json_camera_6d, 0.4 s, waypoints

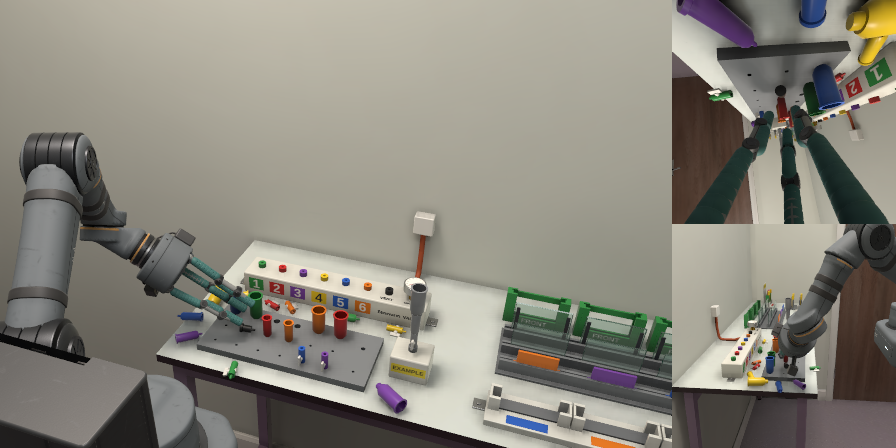R -183 164 1204, 81 54 24, -22 -9 97, 32. Base. Camera 1641, 2 -87 -50
{"arm": {"position": [-0.183, 0.164, 1.204], "rotation": [-0.546, 0.836, -0.047, -0.224, -0.091, 0.970], "gripper": 0.032}, "base": [0.000, 0.000, 0.000]}

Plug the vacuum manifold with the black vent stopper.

{"arm": {"position": [-0.187, 0.168, 1.211], "rotation": [-0.554, 0.831, -0.044, -0.208, -0.088, 0.974], "gripper": 0.032}, "base": [0.000, 0.000, 0.000]}
